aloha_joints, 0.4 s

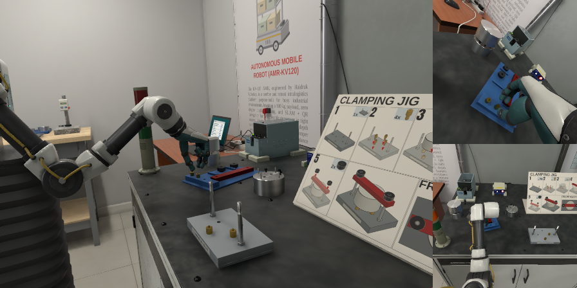R joints 28 8 102 15 -88 -13, 567 -248 43, 8 -3 -100, 96 27 7, 16, tips 15 31 124, 24 62 126, 7 62 125, -10 41 66, -21 39 60. Torso joints 362. Base. Camera 221 -1089 282, 44 88 -19, 89 -46 -6
[0.495, 0.132, 1.775, 0.263, -1.534, -0.221, 0.17, 0.015, 0.031, 0.124, 0.024, 0.062, 0.126, 0.007, 0.062, 0.125, -0.010, 0.041, 0.066, -0.021, 0.039, 0.060, 0.362, 0.000, 0.000, 0.000]

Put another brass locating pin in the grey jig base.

[0.482, 0.133, 1.756, 0.265, -1.502, -0.228, 0.17, 0.015, 0.032, 0.124, 0.024, 0.062, 0.126, 0.007, 0.063, 0.125, -0.010, 0.041, 0.065, -0.021, 0.039, 0.060, 0.362, 0.000, 0.000, 0.000]
